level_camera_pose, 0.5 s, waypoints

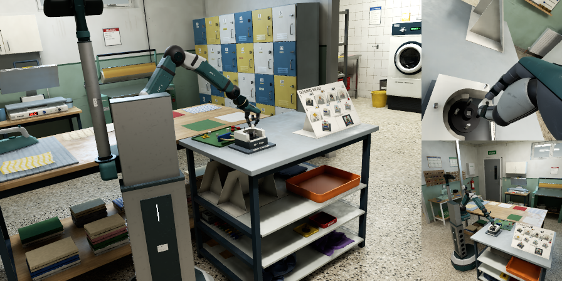R 189 490 1839, -5 97 23, 99 1 16, 4, tips 15 33 124, 16 60 125, 6 44 64. Base. Camera 624, -2 29 96, 100 8 0
R547622710495597523599501516004t500500500i500500500m500500500 B500500500

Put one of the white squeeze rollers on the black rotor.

R548627708496597523599501515000t501509498i501491497
